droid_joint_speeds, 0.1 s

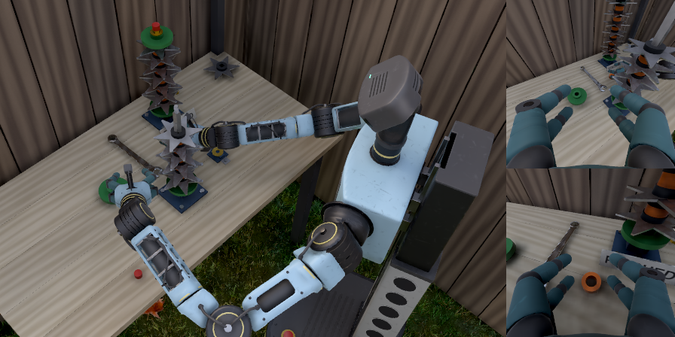R joints 38 15 -50 76 -9 -50 146, 685 -94 57, 86 1 -50, 2 -100 0, 51, tips 19 -34 131, 19 33 131, -19 33 131, -19 -33 131. L joints 52 61 -42 95 103 -52 56, 603 218 260, 54 -68 -50, -78 -62 0, 53, tips 19 35 131, 19 -35 131, -19 -35 131, -19 35 131. Torso joints 589. Base. Camera 20 885 1429, 22 -57 -79, -90 -43 5

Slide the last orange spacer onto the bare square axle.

[-0.05, -0.08, 0.01, -0.22, -0.14, 0.18, 0.09, 0.54, 0.000, 0.000, 0.000, 0.000, 0.000, 0.000, 0.000, 0.000, 0.000, 0.000, 0.000, 0.000, 0.00, 0.00, 0.00, 0.01, 0.00, 0.00, 0.00, 0.52, 0.000, 0.000, 0.000, 0.000, 0.000, 0.000, 0.000, 0.000, 0.000, 0.000, 0.000, 0.000, 0.000, 0.000, 0.000, 0.00]
